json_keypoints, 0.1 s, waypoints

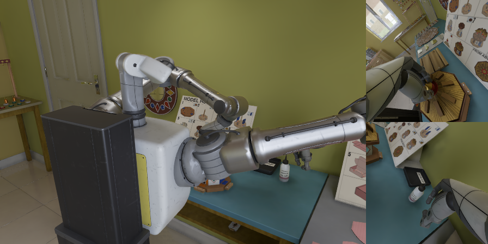R 577 -402 97, 0 0 -100, 82 58 0, 8, tips 17 33 122, 18 68 124, 7 47 80, -11 44 71. L 450 -58 155, -1 0 -100, 1 -100 0, 18, tips 15 -32 134, 25 -66 135, 7 -65 136, -11 -46 60. Base. Camera -507 -497 650, 81 48 -33, 50 -86 -3
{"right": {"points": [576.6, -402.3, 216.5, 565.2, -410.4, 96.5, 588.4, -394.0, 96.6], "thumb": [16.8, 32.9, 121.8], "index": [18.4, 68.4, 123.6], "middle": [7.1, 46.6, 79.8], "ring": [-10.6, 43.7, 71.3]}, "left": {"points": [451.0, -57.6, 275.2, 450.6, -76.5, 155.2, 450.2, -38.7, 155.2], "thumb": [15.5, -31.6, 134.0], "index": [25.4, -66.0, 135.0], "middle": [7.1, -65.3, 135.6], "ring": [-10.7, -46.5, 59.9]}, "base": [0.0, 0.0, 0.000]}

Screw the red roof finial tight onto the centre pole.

{"right": {"points": [576.2, -402.0, 216.7, 565.0, -410.0, 96.7, 588.1, -393.7, 96.7], "thumb": [16.9, 32.7, 121.8], "middle": [7.0, 47.0, 80.0], "ring": [-10.6, 43.7, 71.4]}, "left": {"points": [450.1, -57.7, 275.3, 450.3, -68.8, 155.3, 449.7, -45.7, 155.4], "thumb": [15.0, -36.6, 132.5], "index": [25.4, -64.0, 133.9], "middle": [7.1, -62.8, 134.1], "ring": [-10.7, -45.6, 60.6]}, "base": [0.2, 0.4, 0.000]}
